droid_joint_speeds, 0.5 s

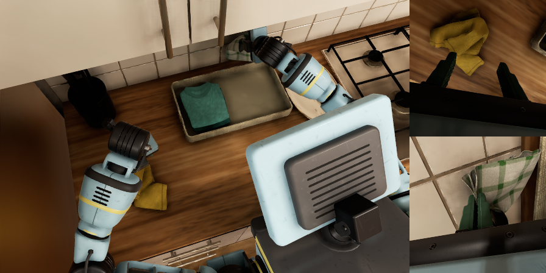R joints 121 1 -65 46 35 -67 134, 812 -56 1086, 82 -1 -57, -57 0 -82, 3. L joints 157 68 -95 104 -79 108 -127, 463 402 1119, 20 6 -98, 28 -96 0, 67. Torso joints 365. Base. Camera 111 320 1944, 40 -13 -91, -29 -96 1

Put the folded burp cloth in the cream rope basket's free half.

[-0.11, 0.11, -0.02, 0.29, -0.08, -0.09, 0.13, 1.00, 0.00, 0.00, 0.00, 0.00, 0.00, 0.00, 0.00, 0.39, 0.000, 0.000, 0.000, 0.000]
